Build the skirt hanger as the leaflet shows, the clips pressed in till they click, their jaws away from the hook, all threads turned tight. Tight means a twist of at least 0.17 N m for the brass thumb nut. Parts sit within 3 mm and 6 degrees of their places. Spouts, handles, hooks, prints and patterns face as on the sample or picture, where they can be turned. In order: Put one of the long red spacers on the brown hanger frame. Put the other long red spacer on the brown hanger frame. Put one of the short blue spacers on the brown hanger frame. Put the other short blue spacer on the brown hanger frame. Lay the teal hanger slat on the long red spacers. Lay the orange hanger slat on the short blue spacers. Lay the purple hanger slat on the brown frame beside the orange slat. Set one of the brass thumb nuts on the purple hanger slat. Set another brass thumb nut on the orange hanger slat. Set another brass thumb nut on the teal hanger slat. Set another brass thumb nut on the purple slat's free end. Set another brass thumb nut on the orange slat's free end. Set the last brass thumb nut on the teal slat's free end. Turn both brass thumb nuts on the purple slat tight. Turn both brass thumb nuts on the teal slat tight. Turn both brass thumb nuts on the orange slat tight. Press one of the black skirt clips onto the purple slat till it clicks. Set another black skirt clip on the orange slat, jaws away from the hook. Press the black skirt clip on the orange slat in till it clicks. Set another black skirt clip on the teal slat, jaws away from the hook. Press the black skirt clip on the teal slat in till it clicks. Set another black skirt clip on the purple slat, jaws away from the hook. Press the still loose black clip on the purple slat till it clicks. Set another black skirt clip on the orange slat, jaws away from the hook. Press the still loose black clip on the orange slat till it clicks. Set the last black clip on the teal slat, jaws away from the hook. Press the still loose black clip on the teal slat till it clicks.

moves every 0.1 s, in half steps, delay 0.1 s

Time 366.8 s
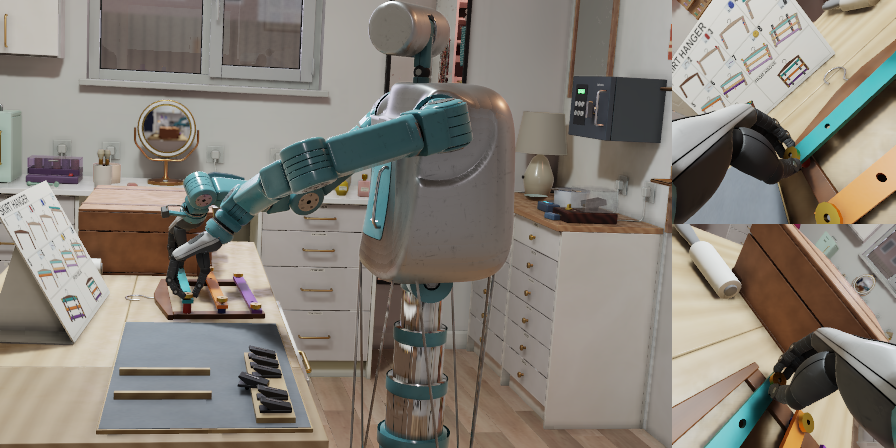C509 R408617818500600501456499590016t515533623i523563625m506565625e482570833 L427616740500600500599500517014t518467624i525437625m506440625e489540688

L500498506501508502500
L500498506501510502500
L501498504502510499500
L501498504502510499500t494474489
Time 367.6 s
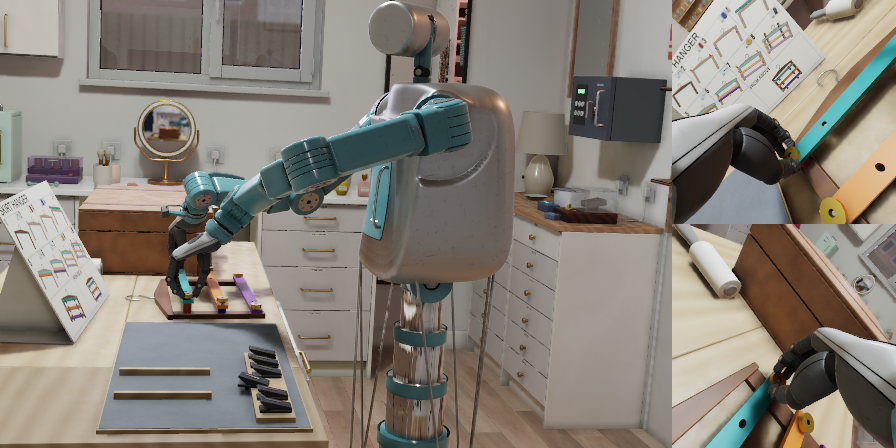C509 R408617818500600501456499590016t515533623i523563625m506565625e482570833 L427616740500600500600500508014t517467624i525437625m506440625e490539687

L500498504502506499500
hold
hold
Rt501513496 L500498506500506500500
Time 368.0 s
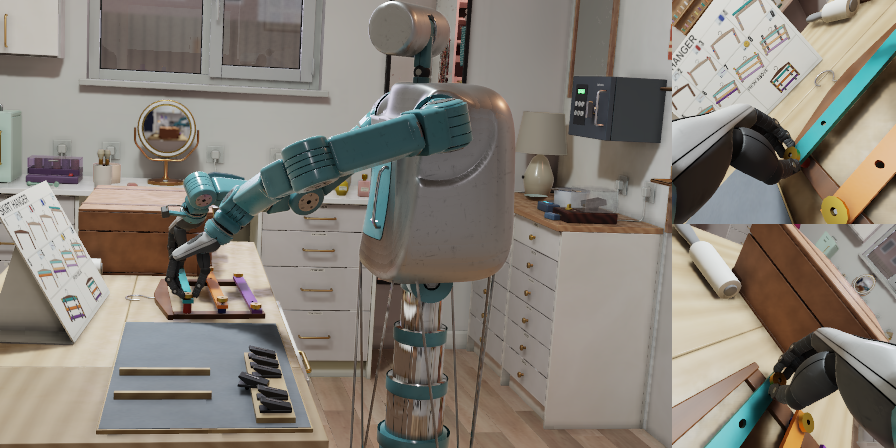C509 R408617818500600501456499590016t515533623i523563625m506565625e482570833 L427616740500600500600500504014t517467624i524437625m506440625e490539686

L501498508500508500500
L501498508500510500500
L501498508500510500500t494474488m500510495
L501498508502510499500
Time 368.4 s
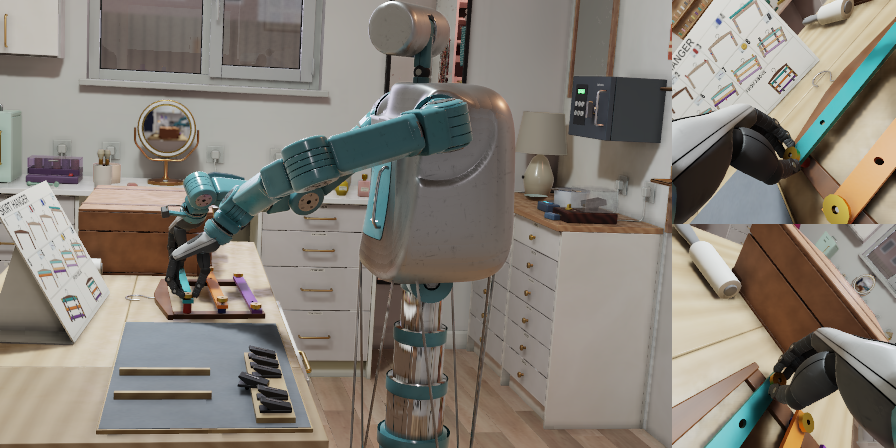C509 R408617818500600501456499590016t515533623i523563625m506565625e482570833 L427616740500600500600500501014t517467624i524437625m506440625e490539686

L501498508503510501500
L500498506503510501500
L500498506500510500500
L500498506500510500500
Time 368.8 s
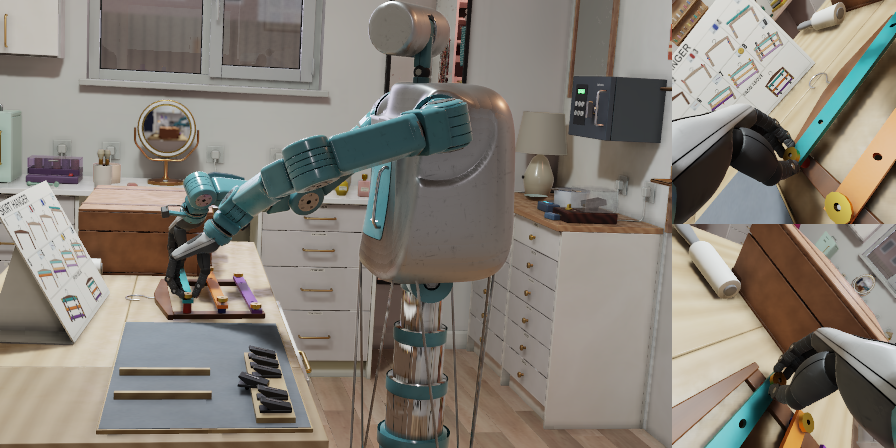C509 R408617818500600501456499590016t515533623i523563625m506565625e482570833 L427616740500600500600500496014t515467624i524437625m506440625e491539685

L501498508500512500500
L502498506502512499500e497490499
L502498506502510499500
hold
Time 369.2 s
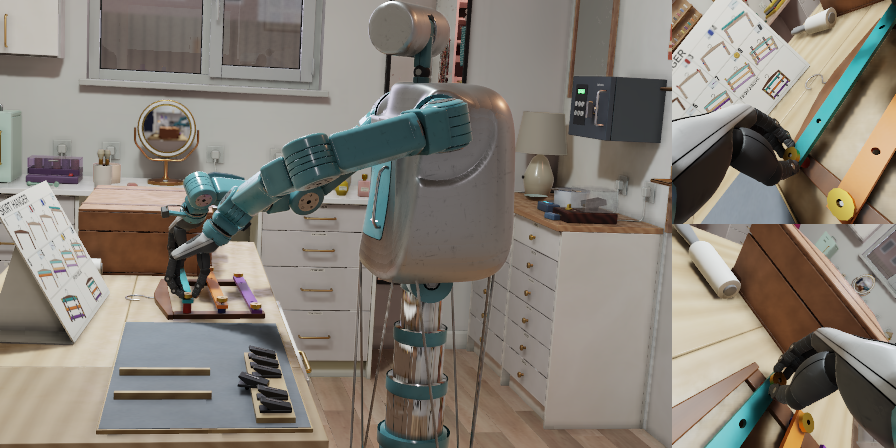C509 R408617818500600501456499590016t515533623i523563625m506565625e482570833 L426616740500600500600500490014t515467624i524437625m506440625e490538684

hold
R502502493t500510497i499495498m500491496 Lt497480493i498513496m500508497
Rt500503499i500498499m500497499 L501500508t499493498i499504499m500503499
Rt500499500i500501500m500501500 Lt500501500i500499500m500499500
R500498494t500498500i500501500 L502498506t500501500i500498500
R500492496t500497500i500501500m500501500 L502492506t499501500i500498500m500498500
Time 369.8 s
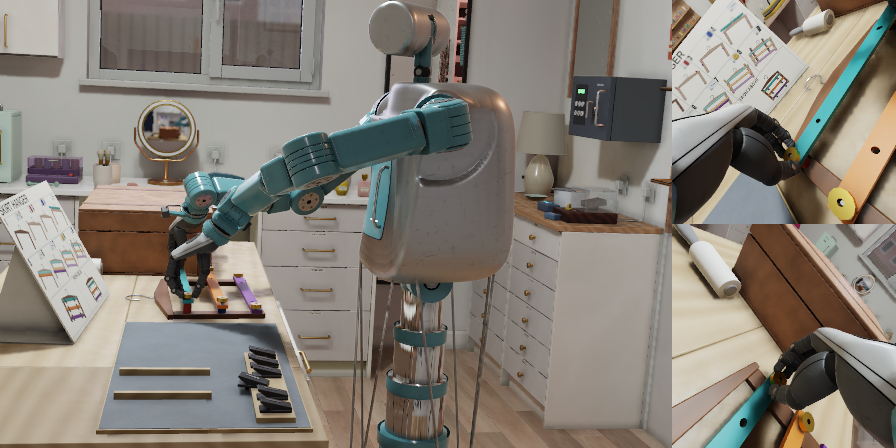C509 R408617818500600501456499590018t514533623i524565625m506567625e482570833 L426616741500600500599500489016t515469624i525436626m505439625e490537684

R501484497t500497500i500501500m500501500 L501484504t499501500i500498500m500498500
R499468498t500494500i500505500m500503499 L501468504t500505500i500495500m501494500
R500454500t501493501m500504499 L500456500t500507500i499494500m501492500
R500448500m500502500 L499448498
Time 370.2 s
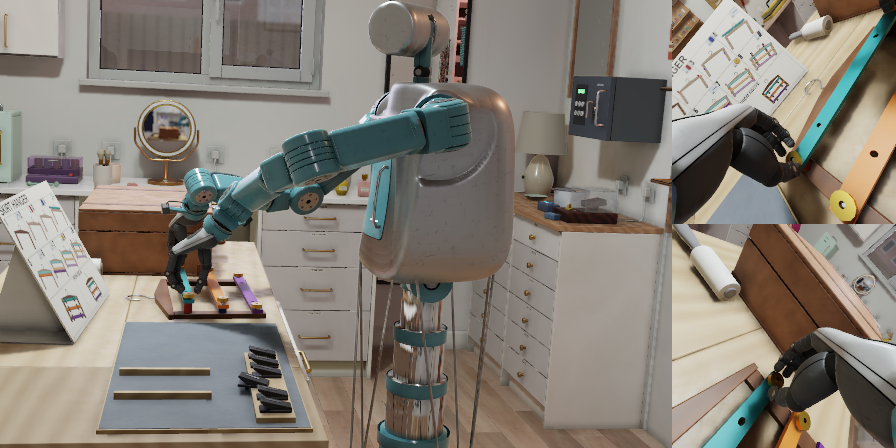C509 R408613817500600500456500590024t514529623i524567625m506569625e482570833 L427613742500600501599500488022t515471624i525433626m506436625e490535683

R500450500e486486509 L499450498
R500462500t500498500 L499464498
R500476500 L500478500
R500488500 L500488500
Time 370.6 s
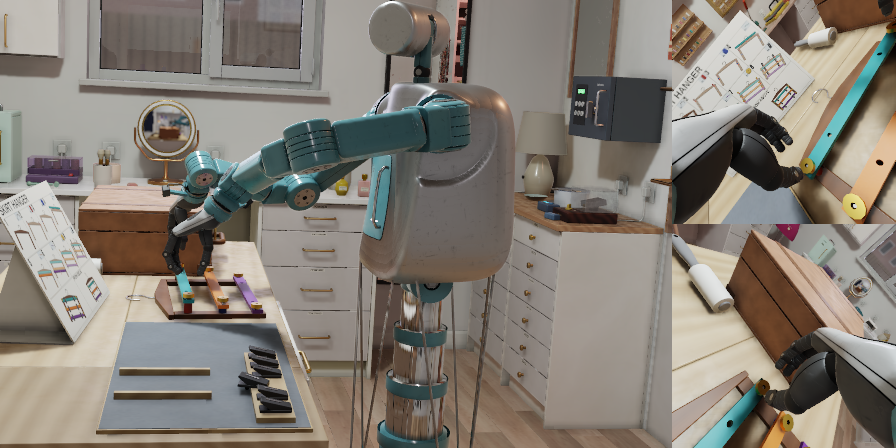C509 R408604817500600500456500590032t515524624i524571625m506571625e480568835 L427604741500600500599500488033t515477624i524429626m506429625e490530681

hold
hold
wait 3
L499502498
L499504498
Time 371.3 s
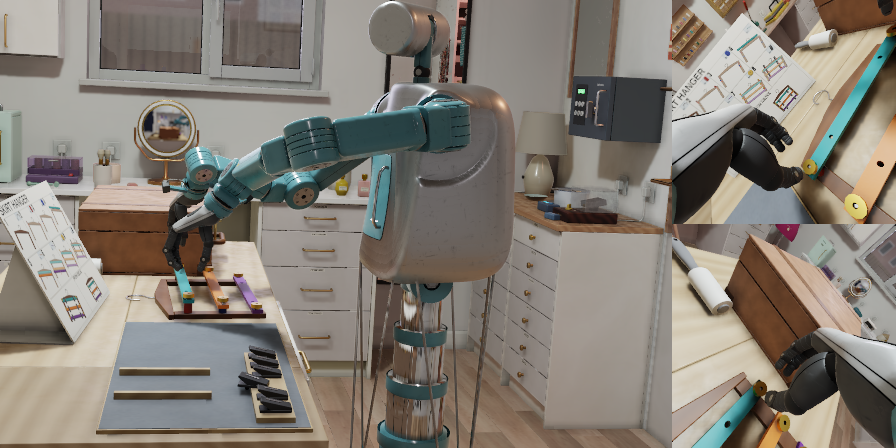C509 R408602817500600500456500590033t515523624i524571625m506571625e479567835 L427602741500600500599500488034t514477624i524428626m506429625e490529681

Le497494503
hold
hold
hold
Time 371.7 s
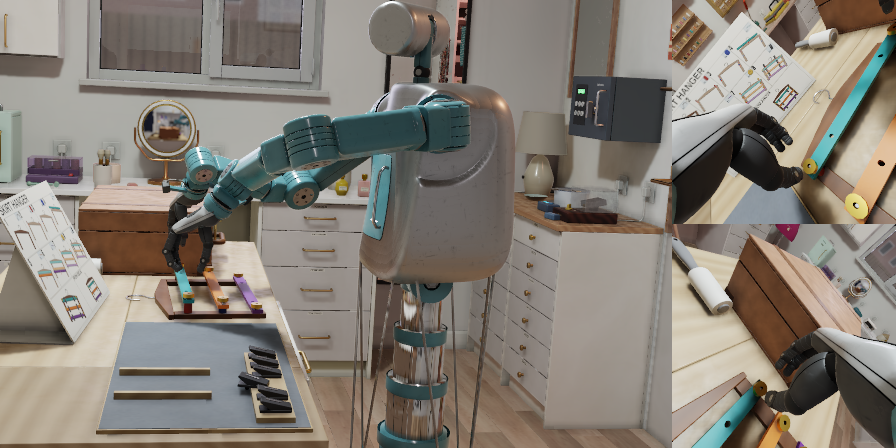C509 R408602817500600500456500590033t515523624i524571625m506571625e479567835 L427602741500600500599500488034t514477624i524428626m506429625e490529681

B500504495
B499515482
B498531464
B498544449
B498550442
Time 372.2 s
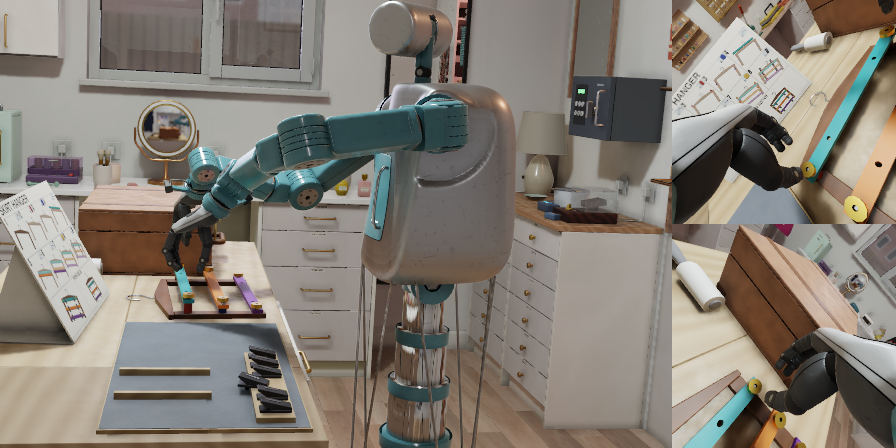C509 R411602819500600500459500591033t515523624i524571625m506571625e484567833 L426602742500600500599500484034t514477624i524428626m506429625e486529679

B498550442
B498544448
B499532462
B499516481
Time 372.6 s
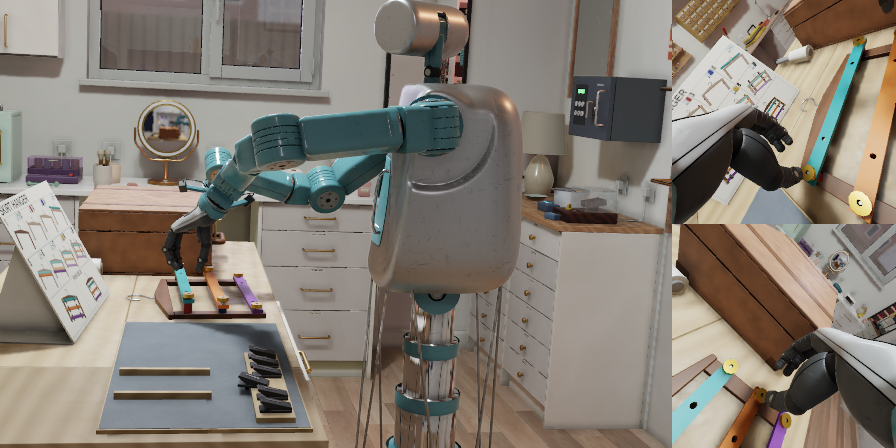C509 R423602822500600500475500597033t515523624i524571625m506571625e498567824 L426602743500600500595500468034t514477624i524428626m506429625e474529671

hold
hold
hold
R499500498
